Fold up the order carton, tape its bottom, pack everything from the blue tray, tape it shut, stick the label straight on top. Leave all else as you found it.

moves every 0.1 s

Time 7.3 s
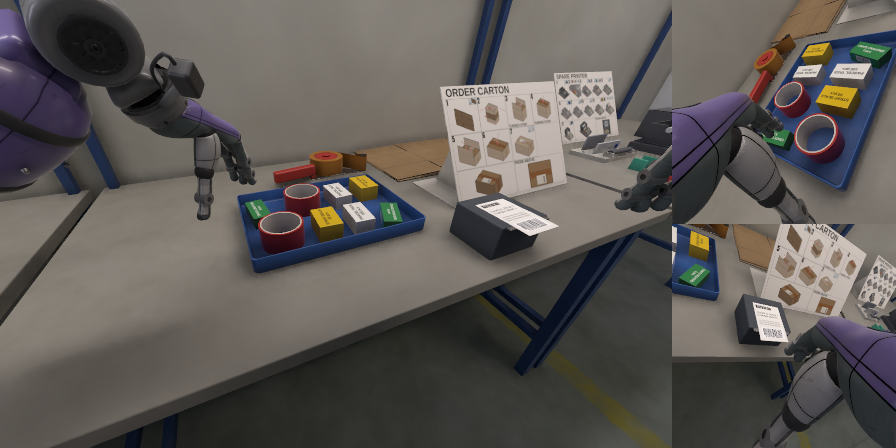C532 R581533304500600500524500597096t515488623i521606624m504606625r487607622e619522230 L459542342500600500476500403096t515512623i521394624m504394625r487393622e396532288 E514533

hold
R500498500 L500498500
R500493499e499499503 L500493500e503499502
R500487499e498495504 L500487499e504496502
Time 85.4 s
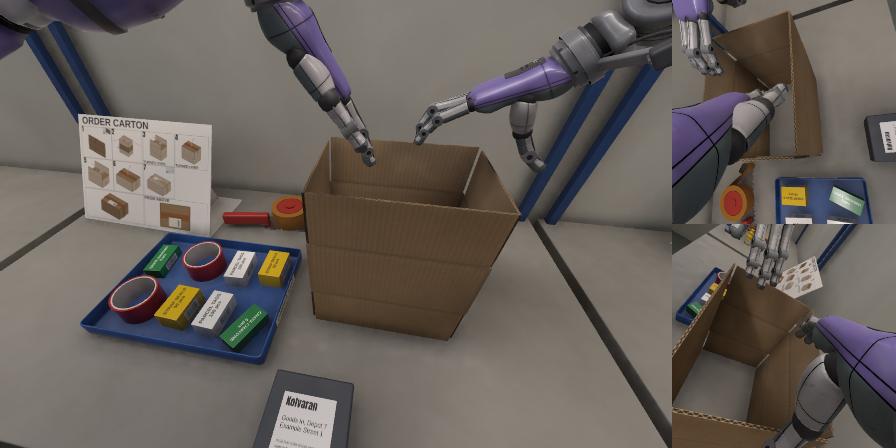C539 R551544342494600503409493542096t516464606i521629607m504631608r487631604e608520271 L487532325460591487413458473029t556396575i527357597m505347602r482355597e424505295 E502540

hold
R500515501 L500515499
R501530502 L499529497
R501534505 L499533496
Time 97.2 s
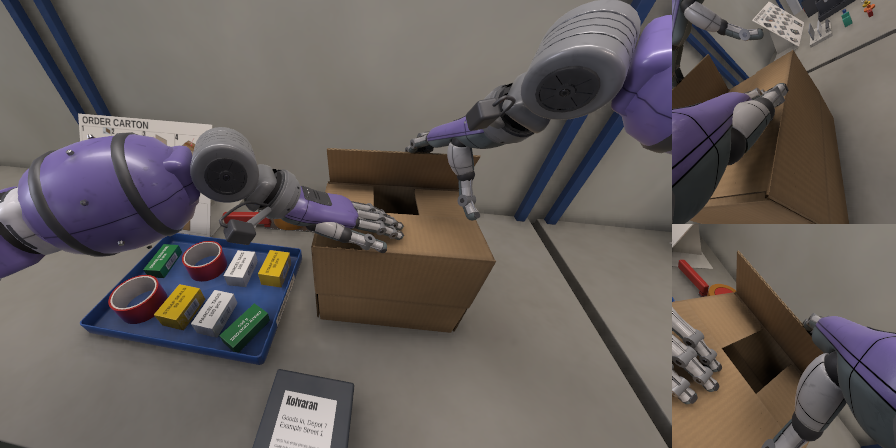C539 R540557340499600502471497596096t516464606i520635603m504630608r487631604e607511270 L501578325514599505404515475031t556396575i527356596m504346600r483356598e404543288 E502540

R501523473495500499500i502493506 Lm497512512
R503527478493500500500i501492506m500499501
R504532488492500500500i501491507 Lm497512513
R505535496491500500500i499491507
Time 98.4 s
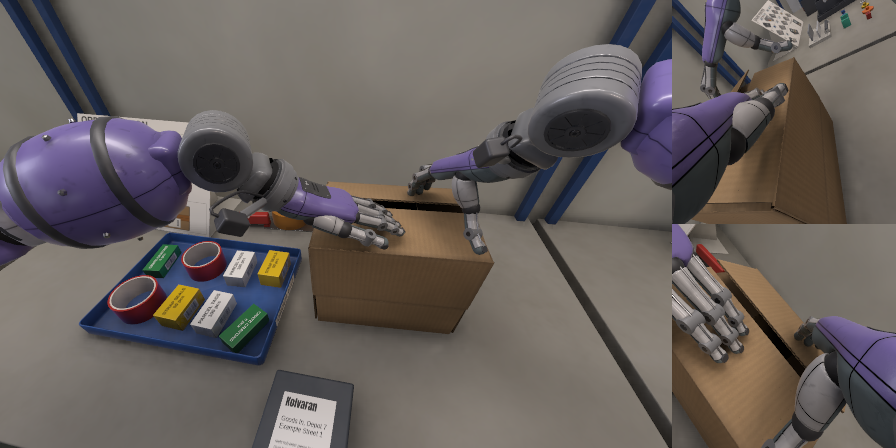C539 R541564332499600493470506595096t516464606i521627609m503628610r487631604e610514267 L500572321512599504404512474027t556396575i526356596m502352608r482357599e404541288 E502540

R500465500i499501499m500500499 L487467484m503508507e491479495
R500464500498500500500i500501500m501503498 L480465487m502504503e486478490
R500463500i501502499 L473462489m501496497
R500464500m501502499 L469461490m500492492
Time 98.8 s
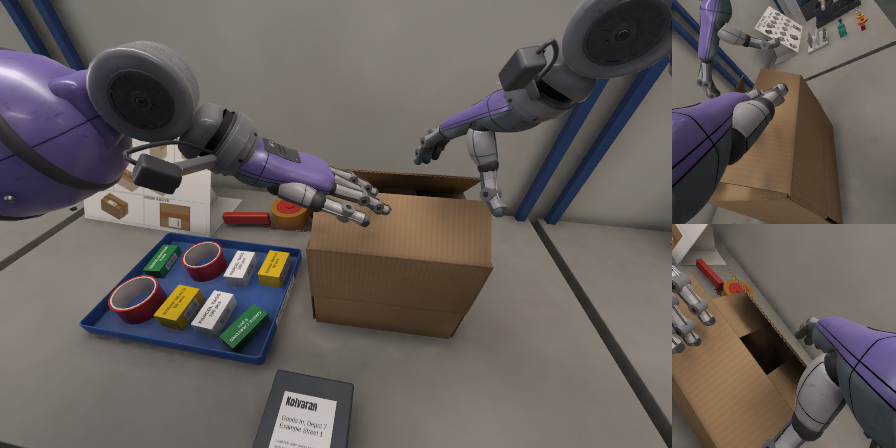C539 R541548332498600492470508595096t516464606i520629608m503630608r487631604e608508266 L491556316510599503404511474026t556396575i526356596m505355611r482356598e398533283 E502540

R500467500 L470464492m499491491
R500479500 L481478495m499493493
L493493498
R500500501
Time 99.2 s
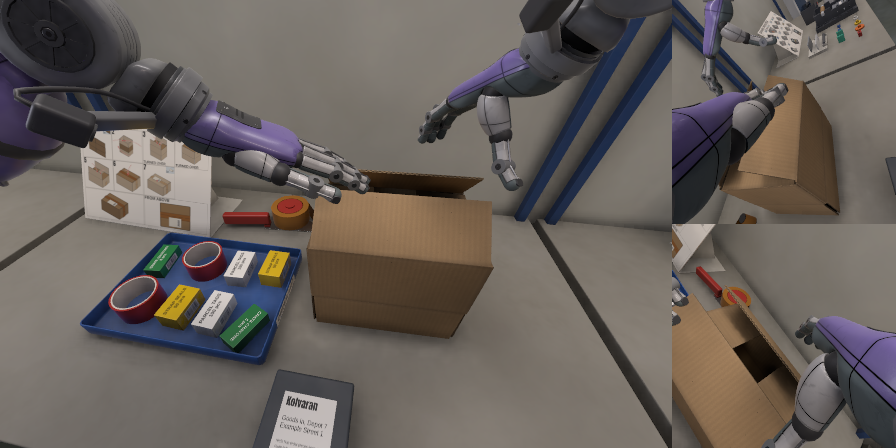C539 R541541332499600491470508595096t516464606i521629607m504630608r487631604e607505266 L484548314510599503404511474030t556396575i526356596m504346602r482356598e393529279 E502540

L500500501
hold
hold
hold
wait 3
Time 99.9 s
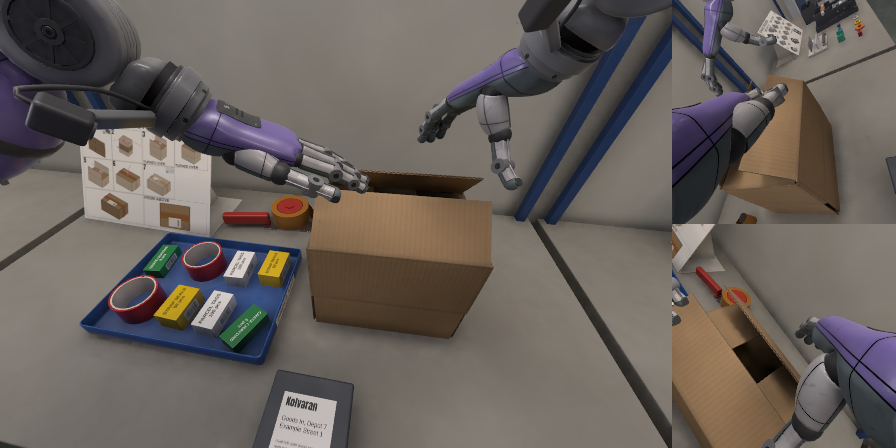C539 R541541332499600491470508595096t516464606i521629607m504630608r487631604e607505267 L484548314510599503404510474030t556396575i526356596m504346602r482356598e393529279 E502540

B500502500
B501506499
B501509498
B502512498
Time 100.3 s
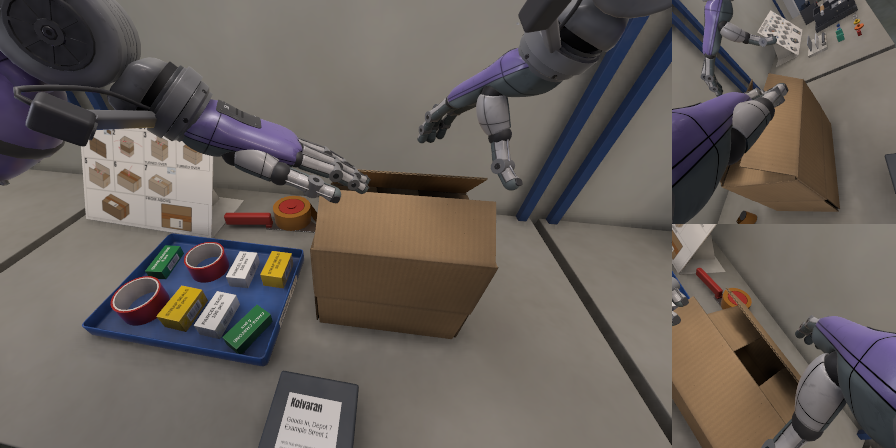C539 R541541332498600491470508595096t516464606i521629607m504630608r487631604e607505267 L484548314510599503404510474030t556396575i526356596m504346602r482356598e394529279 E502540

B502514498
B503517497
B503519496
B503522496
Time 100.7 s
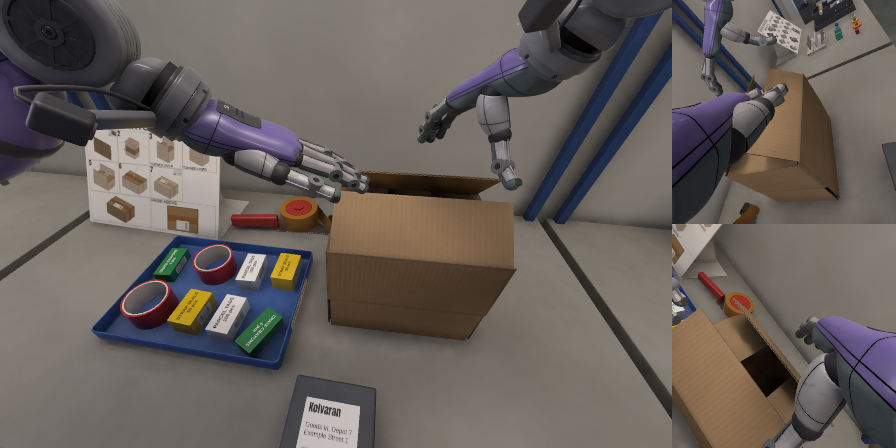C539 R541541332498600491470508595096t516464606i521629607m504630608r487631604e608505267 L484548314510599503404510474030t556396575i526356596m504346602r482356598e394529278 E502540

B503524496
B504527495
B505529495
B505531494
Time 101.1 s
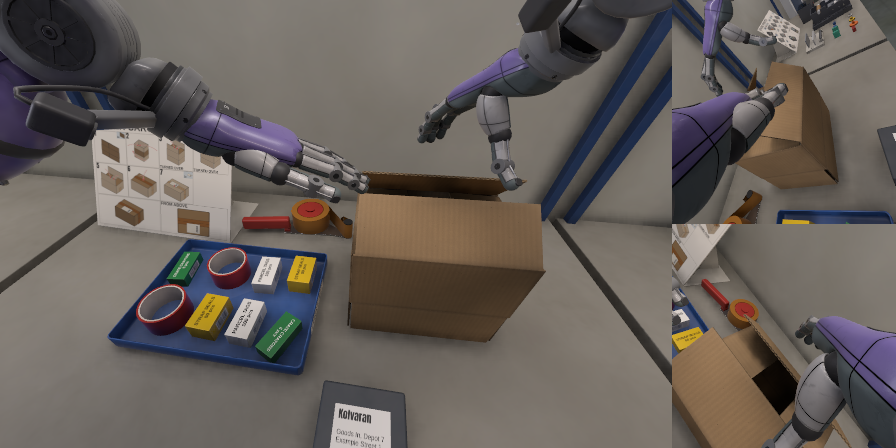C539 R541541332498600491470508595096t516464606i521629607m504630608r487631604e608505267 L484548314510599503404510474030t556396575i526356596m504346602r482356598e394529278 E502540

B505533494
B505535494
B505536494
B505538493
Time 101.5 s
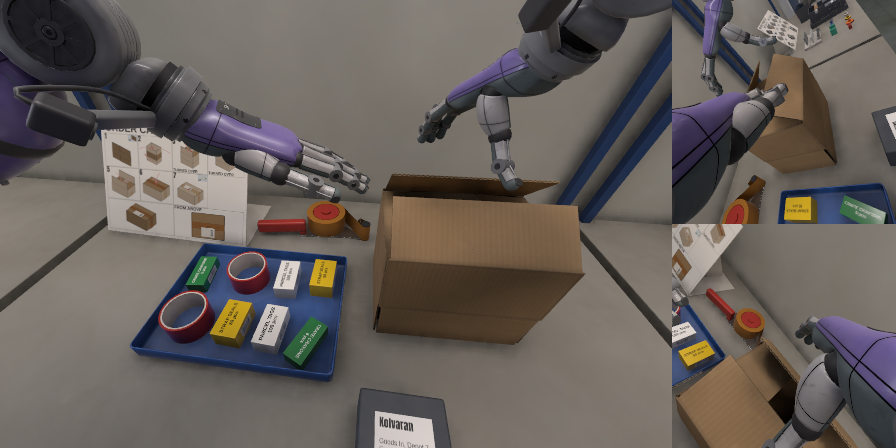C539 R541541332499600491470508595096t516464606i521629607m504630608r487631604e609505267 L484548314510599503404510474030t556396575i526356596m504346602r482356598e395529278 E502540

B506538493
B506539493
B506539493
B506539493
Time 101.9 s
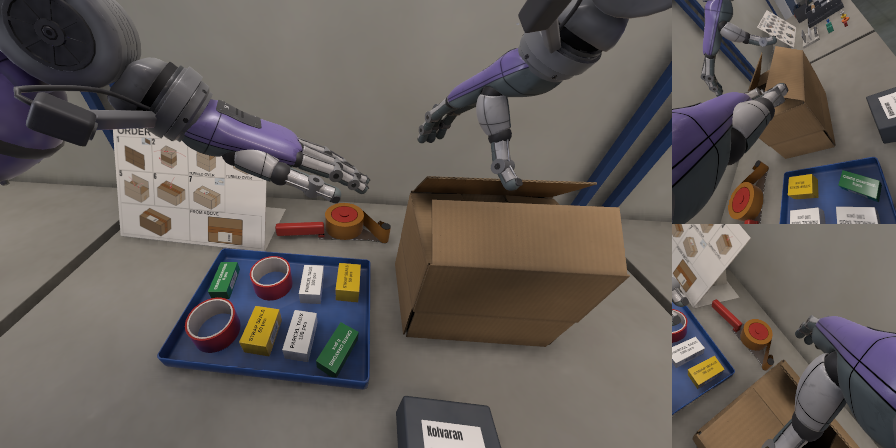C539 R541541332499600491470508595096t516464606i521629607m504630608r487631604e609505266 L484548314510599503404510474030t556396575i526356596m504346602r482356598e395529278 E502540

B506540493
B506540493
B506539493
B506539493
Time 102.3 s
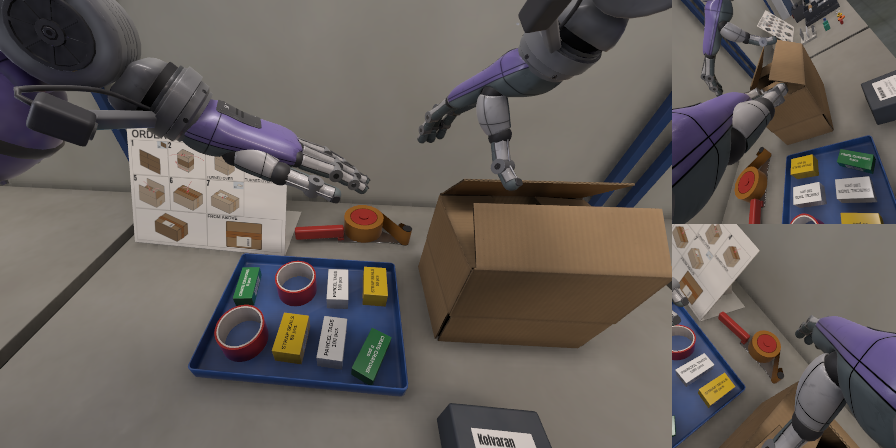C539 R541541332499600491470508595096t516464606i521629607m504630608r487631604e609505267 L484548314510599503404510474030t556396575i526356596m504346602r482356598e395529278 E502540

B505538494
B505538494
B506537493
B506536493
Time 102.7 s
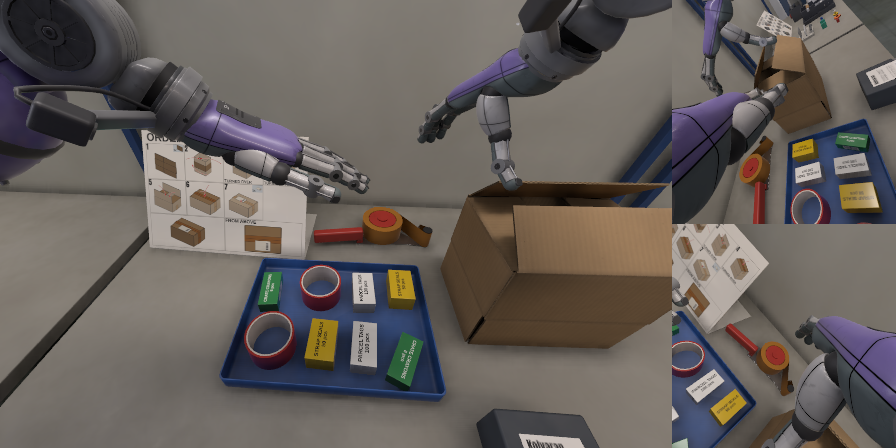C539 R541541332499600491470508595096t516464606i521629607m504630608r487631604e609505267 L484548314510599503404510474030t556396575i526356596m504346602r482356598e395529278 E502540

B505533494
B504531495
B504530495
B504528495
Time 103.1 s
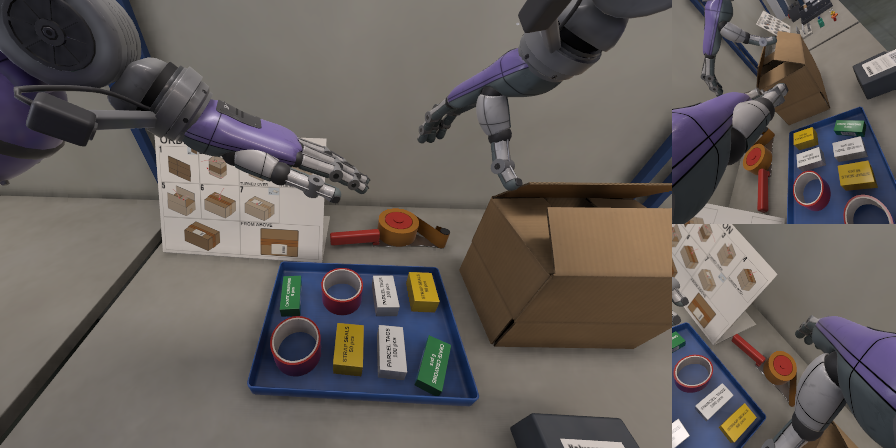C539 R541541332499600491470508595096t516464606i521629607m504630608r487631604e608505267 L484548314510599503404510474030t556396575i526356596m504346602r482356598e394529279 E502540

B504527495
B504524496
B503521496
B503518497
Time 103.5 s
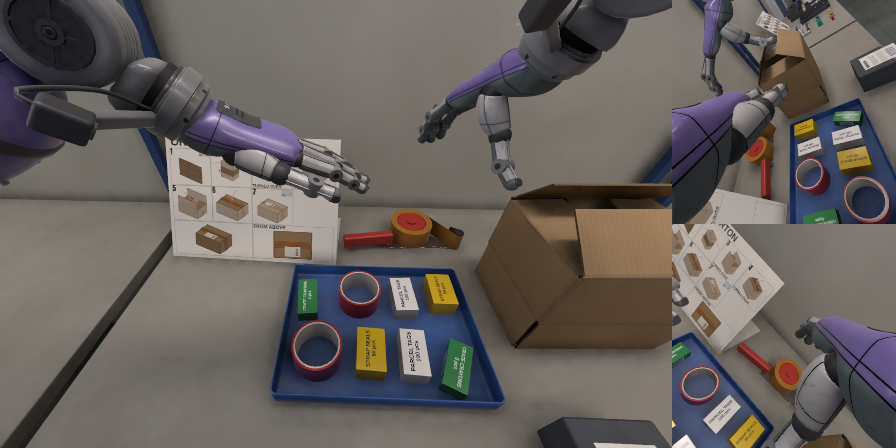C539 R541541332499600491470508595096t516464606i521629607m504630608r487631604e608505267 L484548314510599503404510474030t556396575i526356596m504346602r482356598e394529279 E502540

B502515497
B502513498
B501510498
B501508499
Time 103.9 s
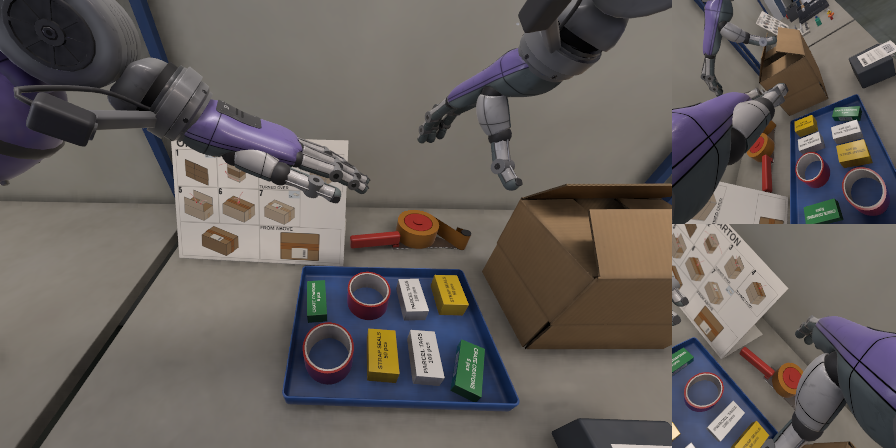C539 R541541332499600491470508595096t516464606i521629607m504630608r487631604e607505267 L484548314510599503404510474030t556396575i526356596m504346602r482356598e394529279 E502540

B501505499
hold
hold
hold
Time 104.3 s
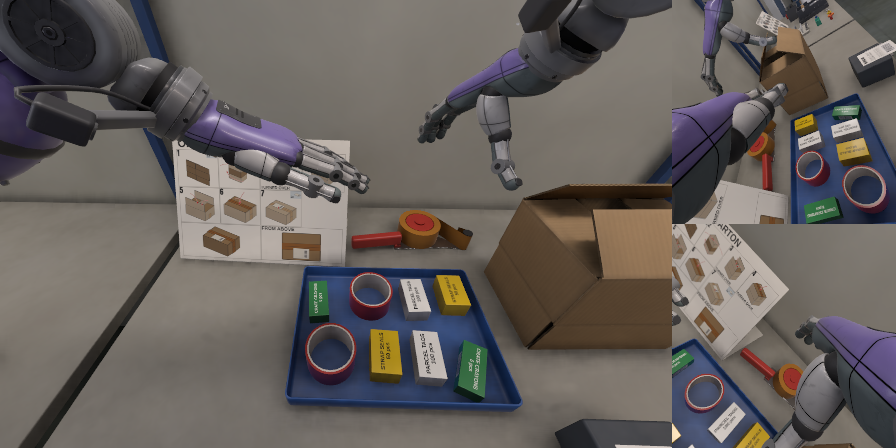C539 R541541332499600491470508595096t516464606i521629607m504630608r487631604e607505267 L484548314510599503404510474030t556396575i526356596m504346602r482356598e393529279 E502540

hold
hold
hold
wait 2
Lt504502501i500502503m500501501
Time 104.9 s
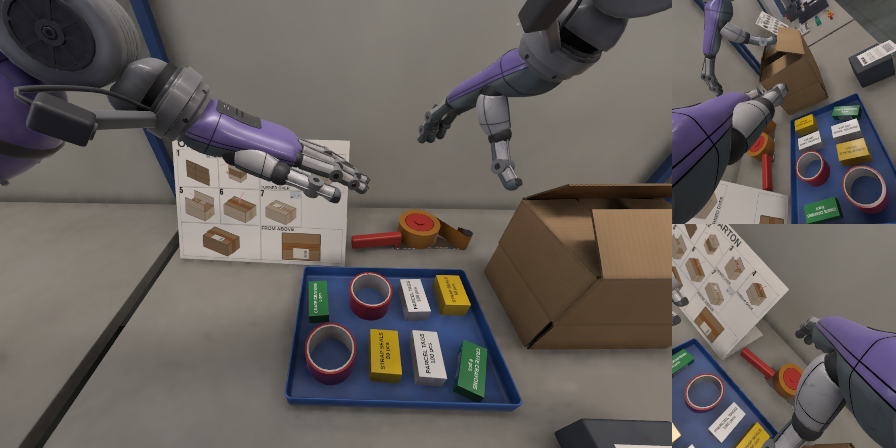C539 R541541332499600491470508595096t516464606i521629607m504630608r487631604e607505267 L484548314510599503404510474030t556396575i526356596m504346602r482356598e393529279 E502540

Lt520521513i498511512m500507507r500502503
Lt520550531i497521519m500523516r502512511
Lt495577544i496529521m500537520r504522517
Lt451589536i496527516m500536514r504526516
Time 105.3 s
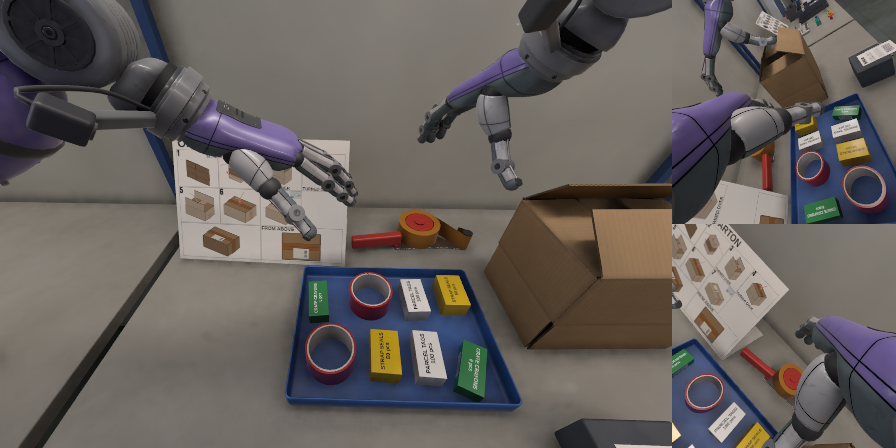C539 R541541332499600491470508595096t516464606i521629607m504630608r487631604e607505267 L484548314510599503404510474055t575444606i523377616m504371619r484368609e393529279 E502540

Lt447565518m500523506r503522511
Lt459537502r502516507
Lt481516497i500502501
Rt500501501m500499501 Lt492503499i500504501m500501500
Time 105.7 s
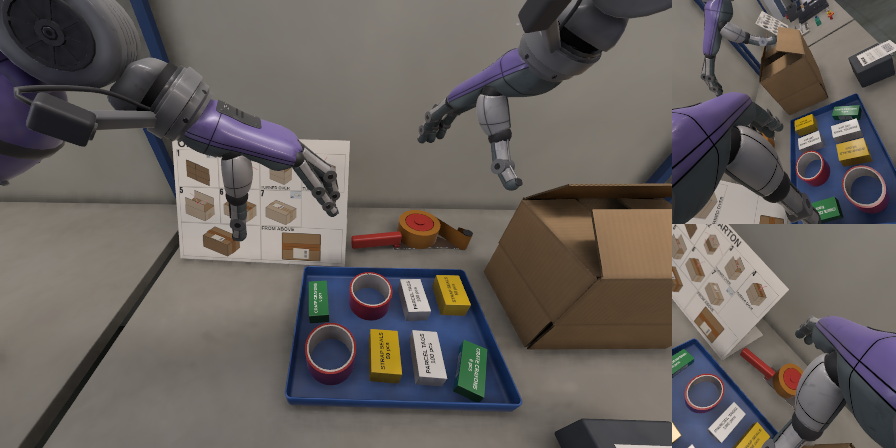C539 R541541332499600491470508595096t516464606i521629607m504630608r487631604e607505267 L484548314510599503404510474096t518510624i521394624m504393625r488392621e393529279 E502540

R503511511500501500500t500505505i500495504m500495504r500495504 L496497506497493499500t497493500i500509501m500506500r500507500
R508529528501502500500 L489493515493483498500t499487501i500512501m500512500r500512500
R511541540502503500500i500495504m500495504r500495504 L484492522491477498500t500488500i500509499m500512500r500512500
R511544543502504499500t500503503i500497503m500497503r500497503 L482491524490475497500t500492500i500502499m500511500r500510500
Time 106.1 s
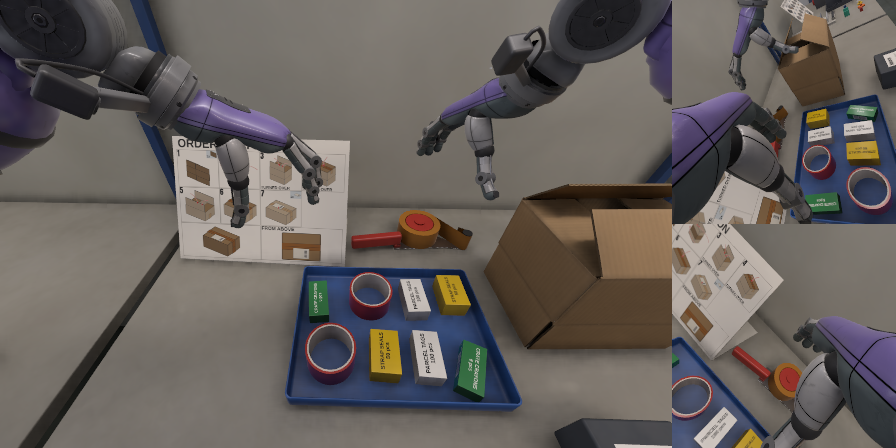C539 R544551342498600492473507596096t515468611i521624611m504625612r487626608e606510271 L480546319512599497411509455078t515499626i521408626m504404625r488404622e392528278 E502540

R511544543502504499500t500502501i500499501m500499500e489515518 L482490524490474497500i500503500m500505500r500505500
R511542542503504499500t500514507i500492504m500495501e488516518 L483490522491475497500t499506499m500501500r500503500
R513544543503504499500t500502501i500499501m500499500e485518520 L482490523491474497500t500492501i500510501m500505500
R512545543503504500500t500508504i500494503m500497502e484521519 L482491523490474498500t500499500i501500500m499500500
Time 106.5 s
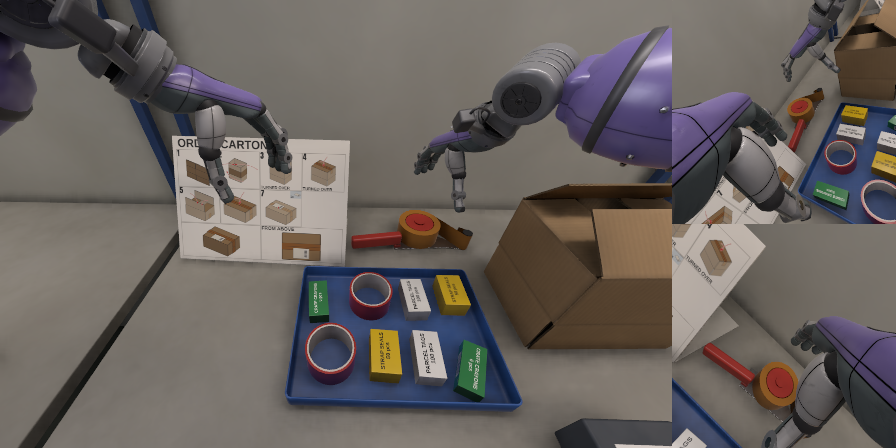C539 R549569361499600495479505598096t516477616i521619615m504621614r487624610e600517279 L473542329520597488436504424071t515497625i521412626m504410625r488410622e391525277 E502540

R511543543503504500500t500494497i501504498m500502500e480523521 L482491523490474498500t501485499i500505500m500503500
R512543543503504499500t500501501i500498501m500500501e475524523 L483490523490474497500t501473496i500512499m500507499
R512544543503504499500t500494497i500504498m500502500e471527523 L483492522490475497500t500504499i500498499m500499500
R511542543503504499500e465530522 L483490522491475498500t499514500
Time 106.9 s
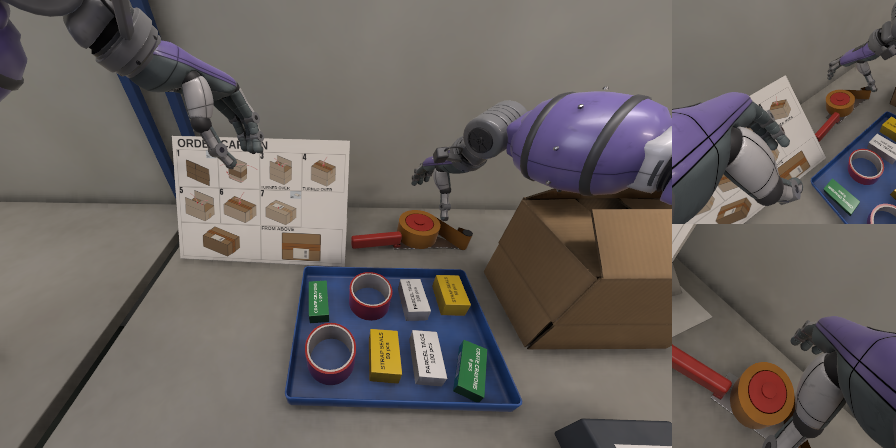C539 R554588379500600498484502599096t515475615i521620615m504622615r487624610e589527289 L466538338529594483469492405045t516478624i521420625m504415625r488410622e393522278 E502540

R508532531503503500500e472526516 L482491522491475498500
R504514514e487510507 L482490522491474497500i500497500m500499500
R501503504e497502501 L483491520491475497500
L483490521490474498500
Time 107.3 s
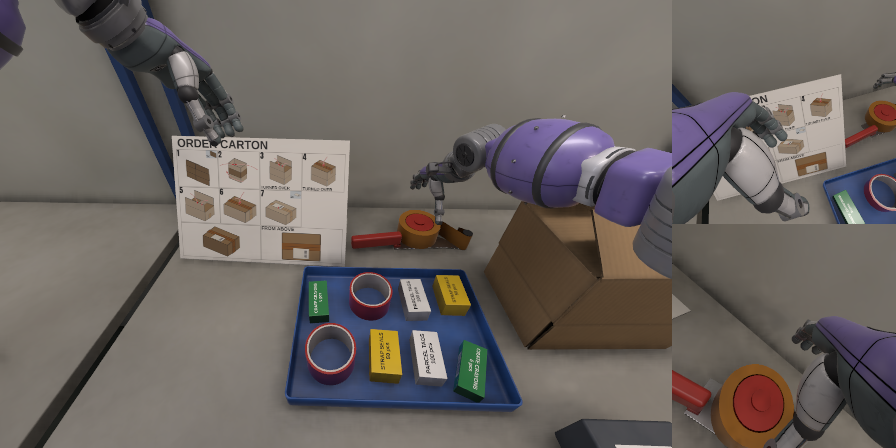C539 R557597387500600500487500599096t515471613i521622613m504623615r487624610e582534293 L458533348540590483506479402070t515495624i521411625m504411625r488410622e396518280 E502540

L487493516493481499500
L494497508497491499500
hold
R500499499
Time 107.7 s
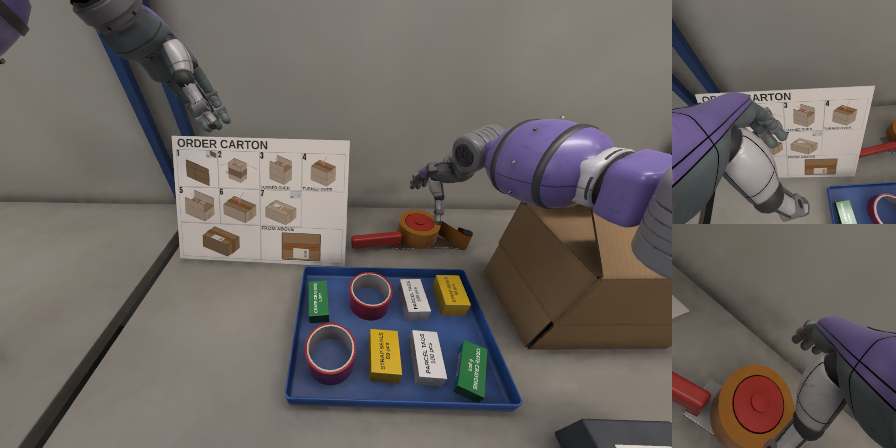C539 R557597387500600500487500599096t515471613i521622613m504623615r487624610e582534293 L455532352545588484522472407070t515495624i521411625m504411625r488410622e398516282 E502540

hold
hold
R500508501
R500521500
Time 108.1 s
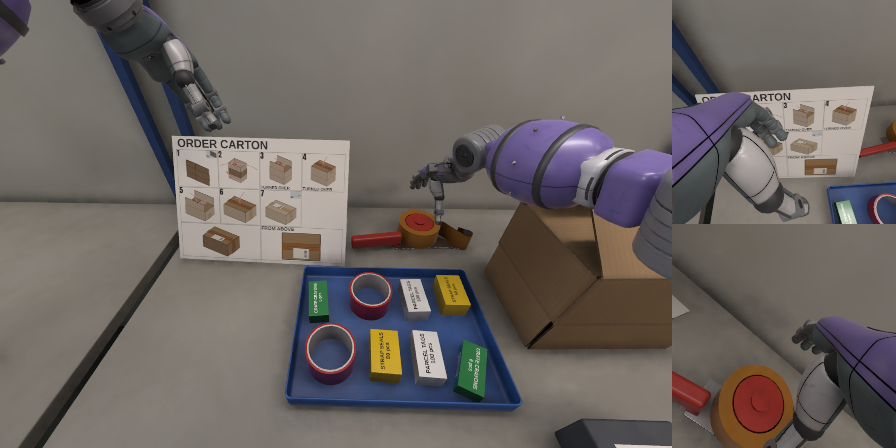C539 R557598387500600500487500599096t515471613i521622613m504623615r487624610e582535293 L455532352544588484522472407070t515495624i521411625m504411625r488410622e398516282 E502540

R500529500
R501529500
R500525500
R500522499
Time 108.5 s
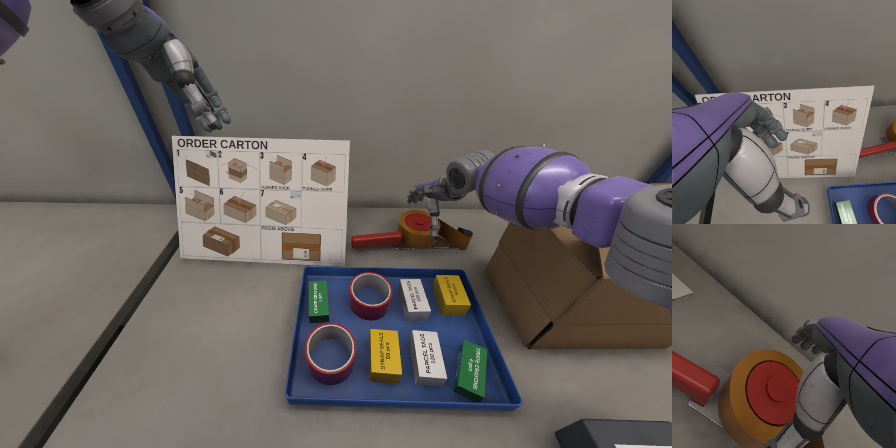C539 R557610387500600500487500599096t515471613i521622613m504623615r487624610e579542294 L455532352544588484522472407070t515495624i521411625m504411625r488410622e398516282 E502540

R500520500
R500520500
R500515500
hold
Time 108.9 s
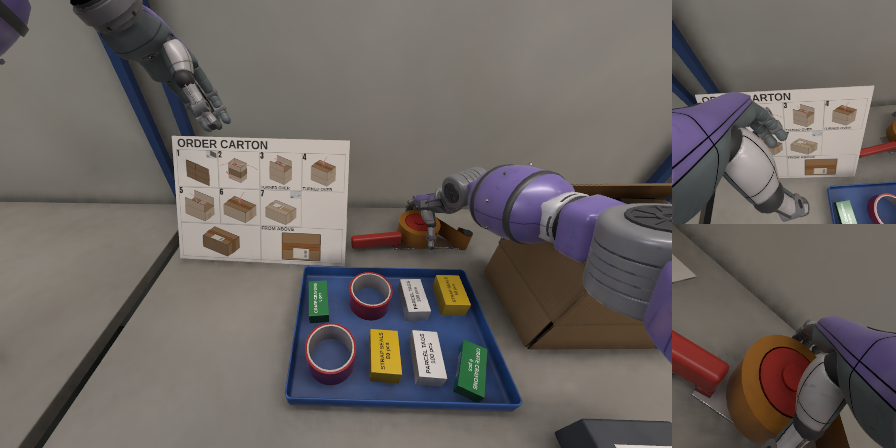C539 R557617387500600500487500599096t515471613i521622613m504623615r487624610e576547294 L455532352544588484522472407070t515495624i521411625m504411625r488410622e398516282 E502540

R500502500
hold
Rm500499501r500499501
Rt500504503i500495504m500495504r500495504
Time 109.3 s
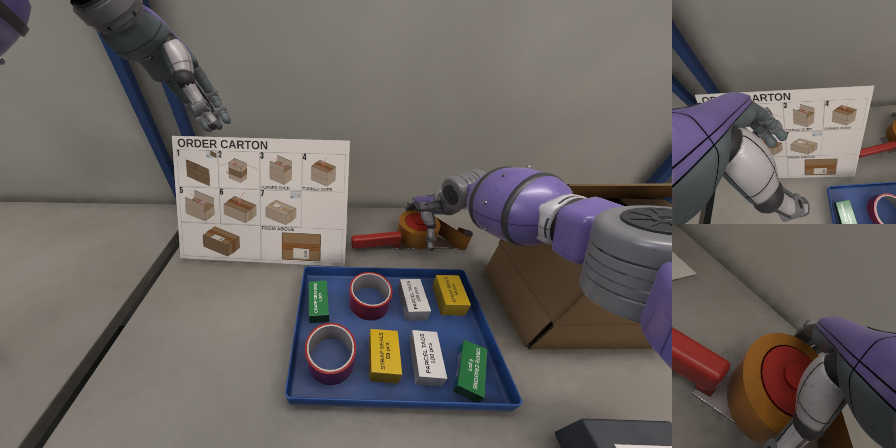C539 R557618387500600500487500599096t515471613i521622613m504622615r487624611e576547294 L455532352544588484522472407070t515495624i521411625m504411625r488410622e398516282 E502540

Rr500495504
Rt500504502i500495504m500494504r500494504
Rt500500499i500494504m500494504r500494504
Rt500497498i500494504m500495504r500494504
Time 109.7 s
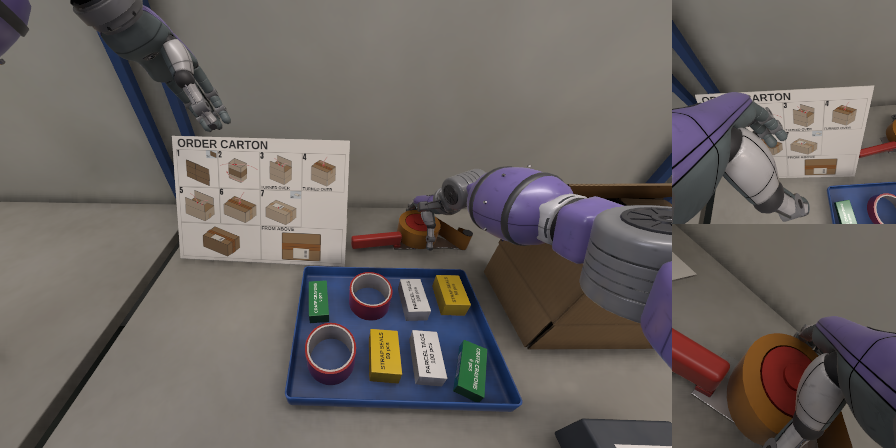C539 R557618387500600500487500599096t515474615i521616619m504615621r487616617e576547294 L455532352544588484522472407070t515495624i521411625m504411625r488410622e398516282 E502540

Ri500499500m500495503r500495503
Rm500494503r500494503
Rt500499499m500494503r500494503
Rm500494502
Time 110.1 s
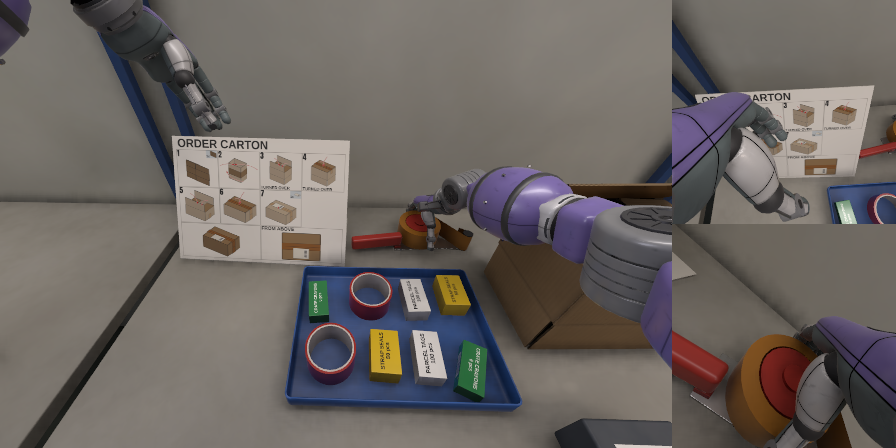C539 R557618387500600500487500599096t515470613i521615618m504608625r487608621e576547294 L455532352544588484522472407070t515495624i521411625m504411625r488410622e398516282 E502540

Rm500494501r500496501
Rt500499500m500495500r500496501
Rt500507504i500496502m500497501r500499500
Rt501523511i500486505m500492502
Rt502538513i500477506m500486501
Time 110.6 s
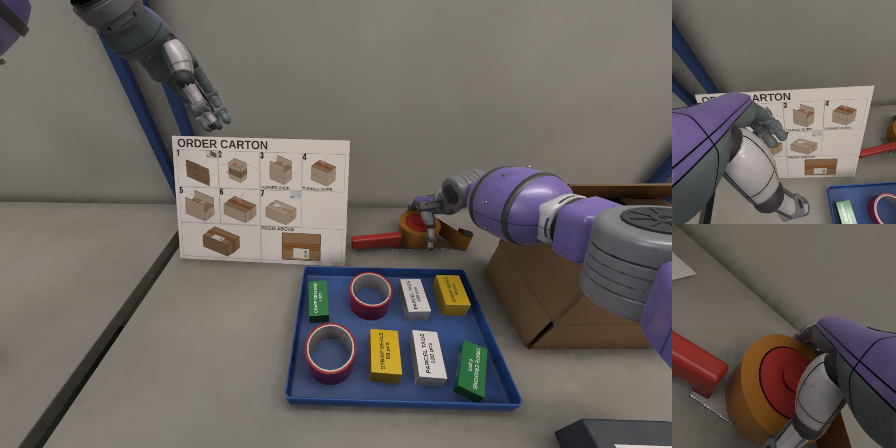C539 R557618387500600500487500599096t515475616i521611620m504605626r487605621e576547294 L455532352544588484522472407070t515495624i521411625m504411625r488410622e398516282 E502540

Rt502538510i499478504m500483500
Rt502536506i499476505m500478499r500499500
R499495500t501536505i499477505m501477499r500496500
R499484500i499477505
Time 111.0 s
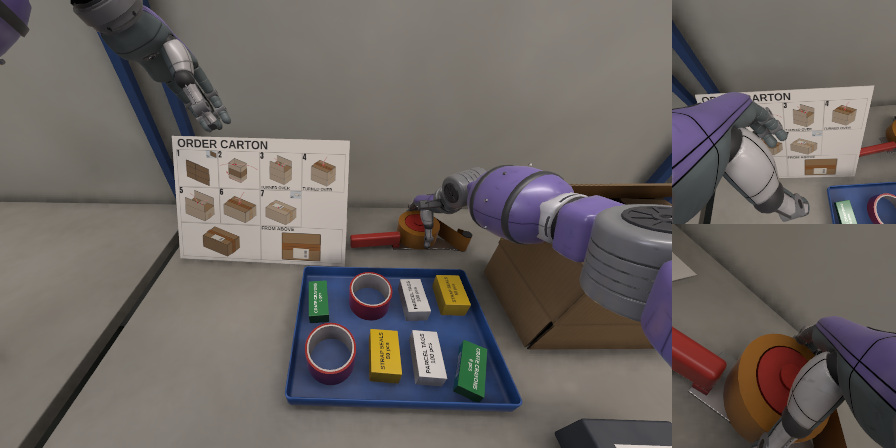C539 R557617387500600499487501599096t518487621i521607621m503603626r487604621e576546294 L455532352544588484522472407070t515495624i521411625m504411625r488410622e398516282 E502540

R500474501i499475505e509482500
R501471501t498532503e508480500
R500477500500500500500
Rt497531503i499473505
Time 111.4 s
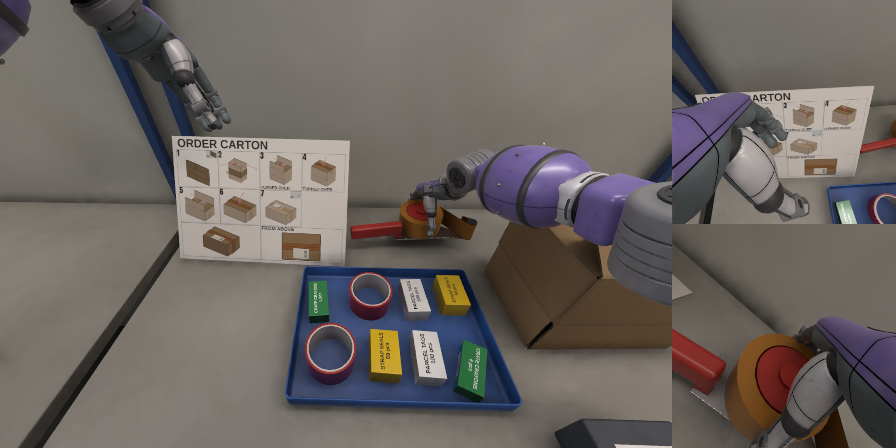C539 R557607387500600500487500599096t518489622i522609621m503605625r487602621e580540294 L455532352544588484522472407070t515495624i521411625m504411625r488410622e398516282 E502540

R500496500
Rt496529503m502474500
R500498500
Rt496529503i498472506m503473500
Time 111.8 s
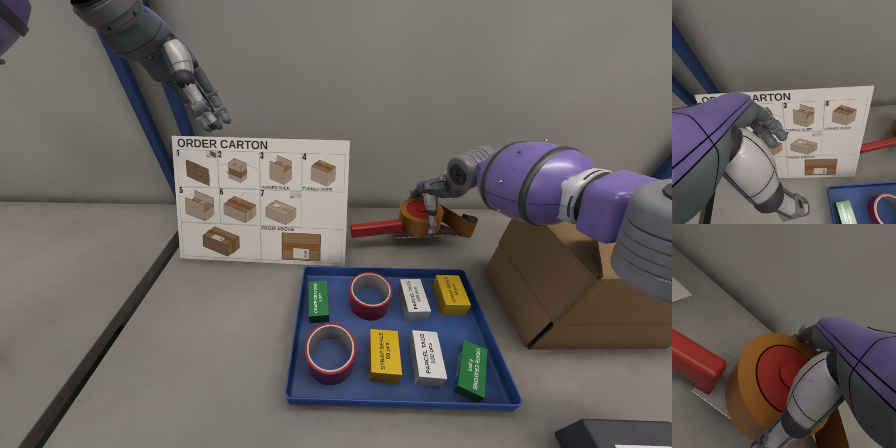C539 R557606387500600500487500599096t517487622i522610620m503606625r487602621e580539293 L455532352544588484522472407070t515495624i521411625m504411625r488410622e398516282 E502540

Rt496529503i498471506
R499498499
hold
hold
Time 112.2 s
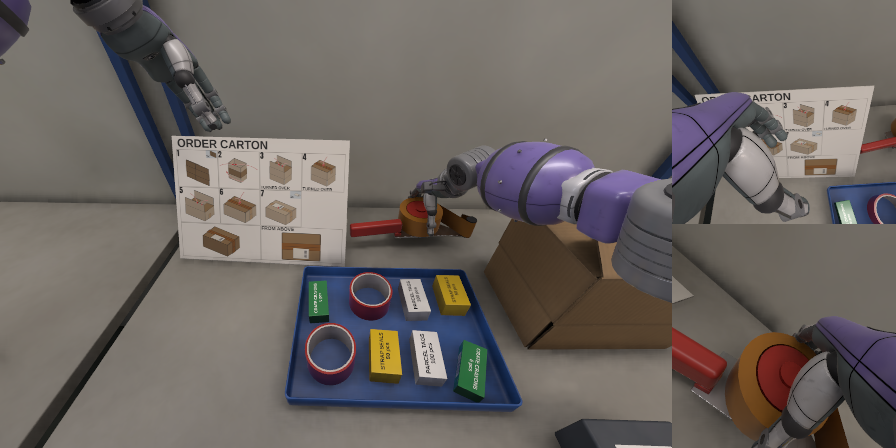C539 R557606387500600500487500599096t516486622i523611620m504606625r487602621e580539293 L455532352544588484522472407070t515495624i521411625m504411625r488410622e398516282 E502540

hold
R498478493500495500500t497529503i497469507m502471500
R495457487501490499500
R489448485503489499500i497467506
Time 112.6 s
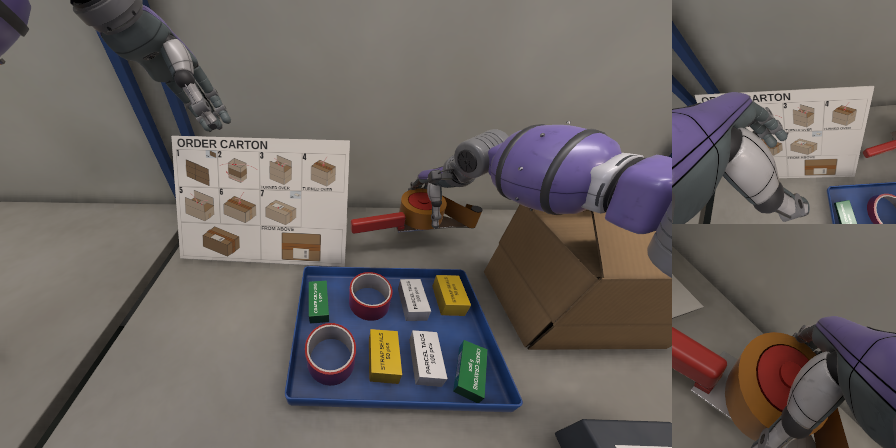C539 R555595384501600501478499598096t516487622i522612620m504607625r487602621e585535291 L455532352544588484522472407070t515495624i521411625m504411625r488410622e398516282 E502540

R482451484504489499500i497464507
R475454485505490500500e514475490
R470455486506491500500t498529503i497467507e508476494
R467456486508492500500e507479493
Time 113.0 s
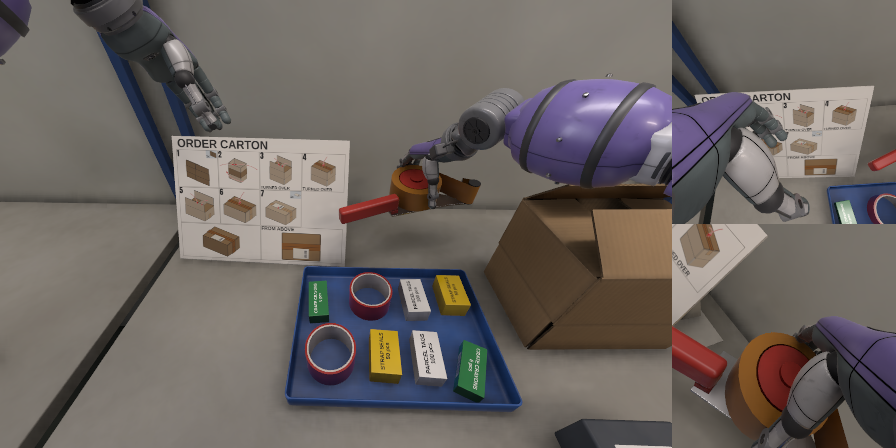C539 R544576378502599510464491593096t516487622i522612620m504606625r487602621e591524287 L455532352544588484522472407070t515495624i521411625m504411625r488410622e398516282 E502540

R468457486510493501500e506482494
R468457487511494502500i497465507e504483495
R468458488512496502500e503485495
R467459488513497503500e500485496
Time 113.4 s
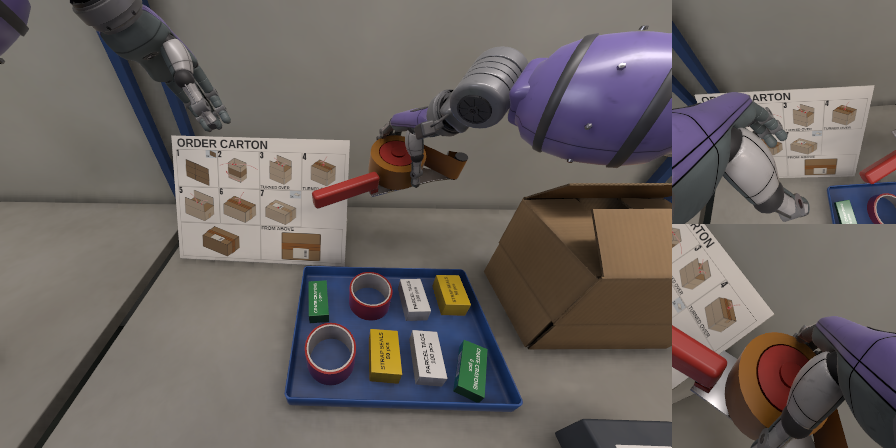C539 R530558373499596528458474587096t517487622i522612620m504606625r487602621e593517285 L455532352544588484522472407070t515495624i521411625m504411625r488410622e398516282 E502540

R466460488513497503500
R464461486514498504500
R464466486514500505500
R463469486514501506500
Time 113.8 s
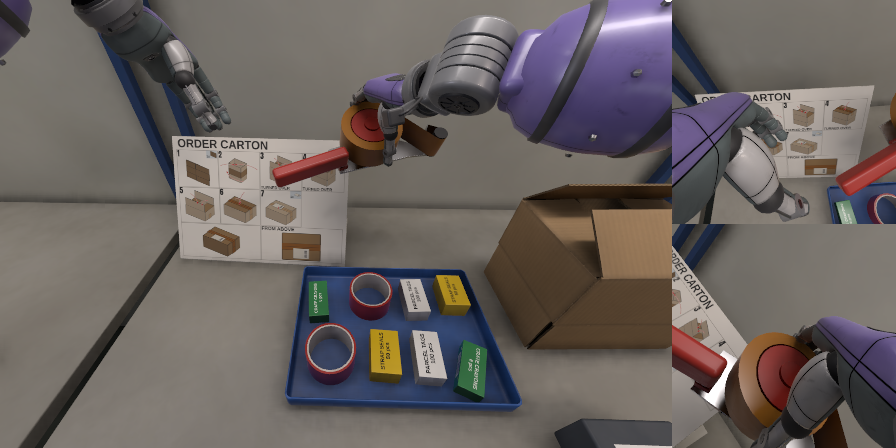C539 R515543369493588547459454579096t517487622i522612620m504606625r487602621e592514285 L455532352544588484522472407070t515495624i521411625m504411625r488410622e398516282 E502540

R459472485515501507500i498464506
R456478485515501508500e483504513
R457482486514501508500 Le500498500
R473489491508501505500
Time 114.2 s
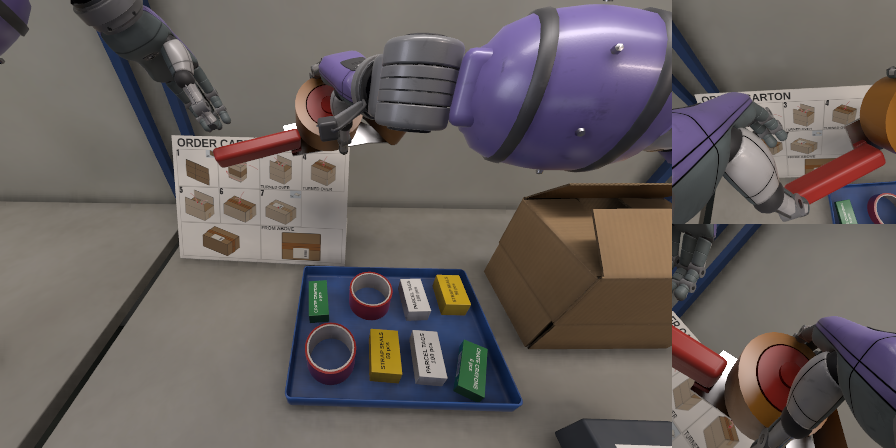C539 R497534363485575564466435568096t517487622i522611620m504606626r487602621e585515290 L455532352544588484522472407070t515495624i521411625m504411625r488410622e398516282 E502540

R491494496503500502500
hold
hold
R500499500
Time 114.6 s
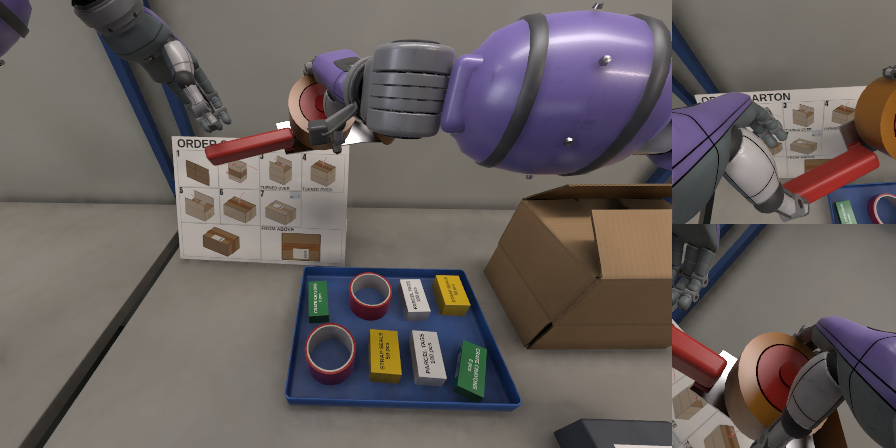C539 R496533363484574565466434567096t517487622i522611620m504606626r487602621e584516290 L455532352544588484522472407070t515495624i521411625m504411625r488410622e398516282 E502540

hold
E502491
E508468
E517438
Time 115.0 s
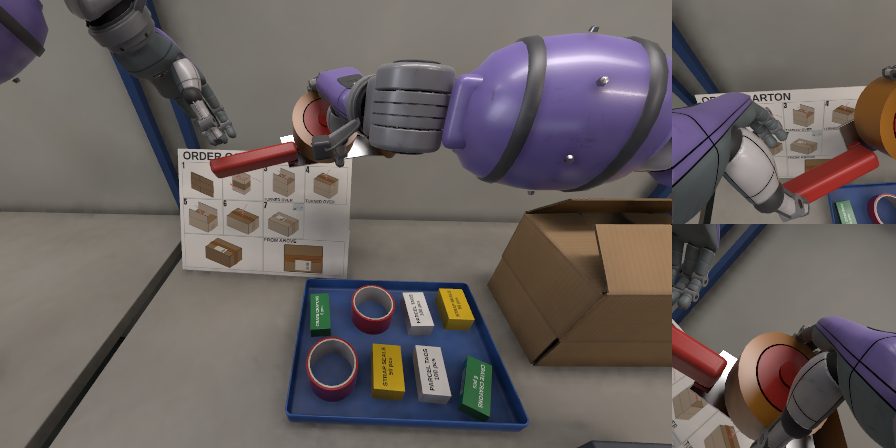C535 R498535362485574565467434568096t517487622i522611620m504606626r487602621e585517288 L457533352544588483520472406070t515495624i521411625m504411625r488410622e399517283 E503536

E523415
E524411
E518431
hold
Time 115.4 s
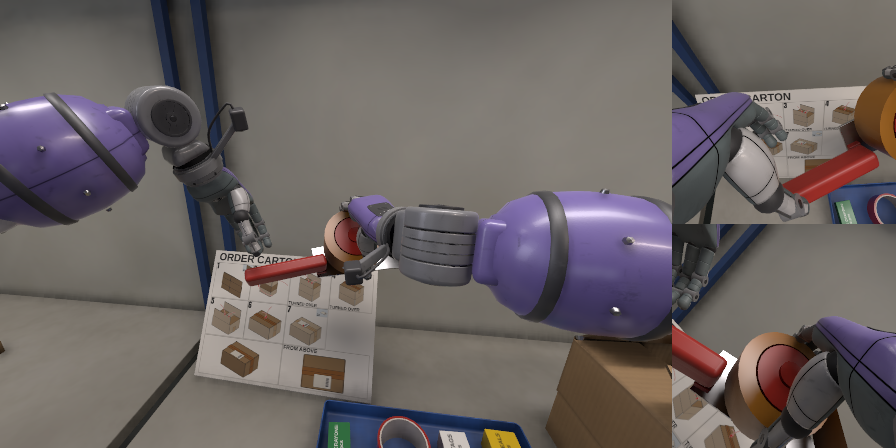C515 R510542360491574566473434570096t517487622i522611620m504606626r487602621e590525279 L468541353543588479512472405070t515495624i521411625m504411625r488410622e404525289 E508516

hold
hold
hold
hold
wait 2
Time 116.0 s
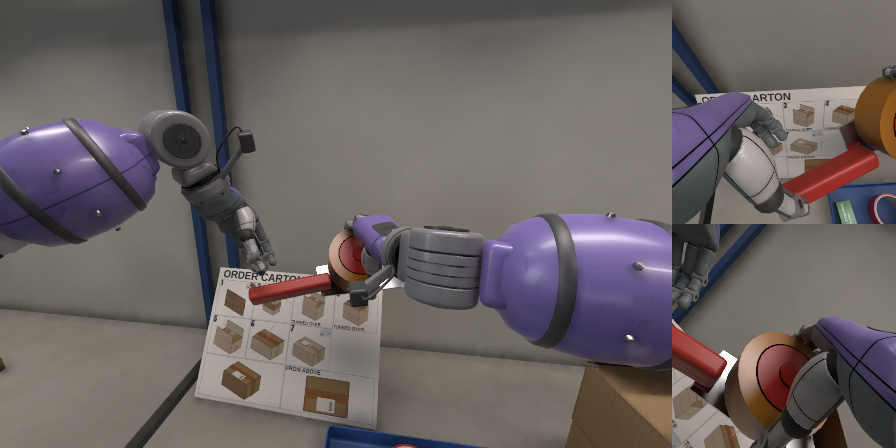C514 R511543360492574566474434571096t517487622i522611620m504606626r487602621e590525278 L469542354542588479511472405070t515495624i521411625m504411625r488410622e405525290 E508514

L518505497500501501500
L534511494501502501500
L536516493501502500500
L528518493500502500500
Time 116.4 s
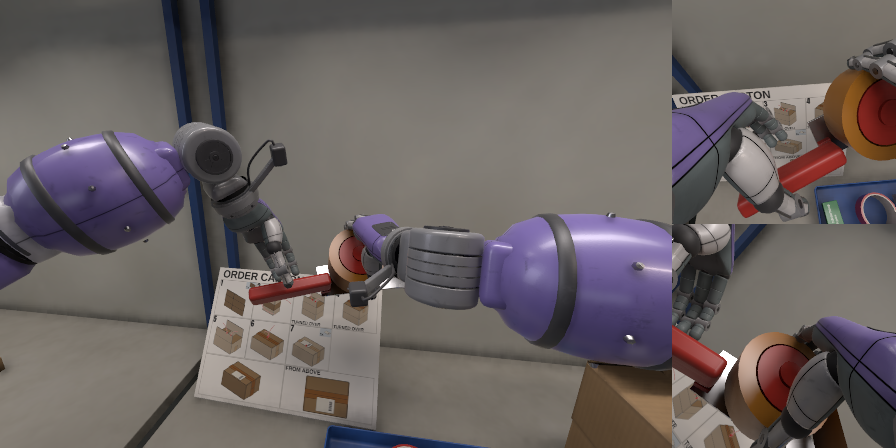C514 R511543360492574566474434571096t517487622i522611620m504606626r487602621e590525278 L481547351541589479509473404070t515495624i521411625m504411625r488410622e408527293 E508514

L519520493
L513522494e500505501
L511524494
L510523494
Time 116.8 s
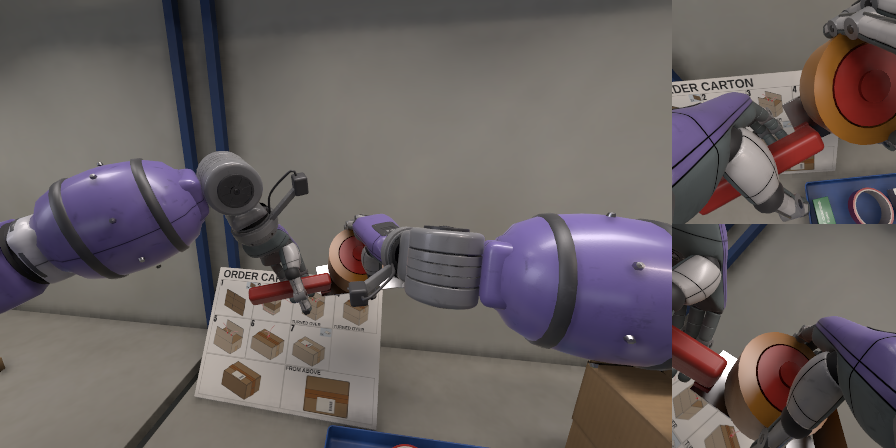C514 R511543360492574566474434571096t517487622i522611620m504606626r487602621e590525278 L487556349541589478508473404070t515495624i521411625m504411625r488410622e410529294 E508514

L510523494
L510521494
L506513496
hold
